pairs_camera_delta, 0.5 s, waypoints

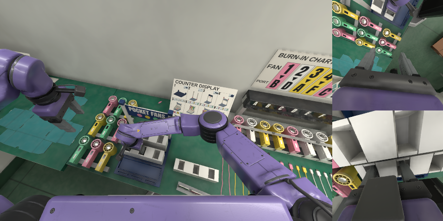R -162 213 692, 0 58 81, 97 21 -15, 64. L -328 34 453, 0 58 81, 0 81 -58, 66. Base. Head 0 54. Camera 762, 0 -58 -81

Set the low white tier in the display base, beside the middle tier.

R: position x=+88 y=-72 z=-98 rotation rx=-0.2 ry=+3.2 rz=+4.1 | L: position x=+20 y=+5 z=+0 rotation rx=-0.7 ry=-2.1 rz=-2.6 | base forward=+0 left=+0 turn_left=+0.0
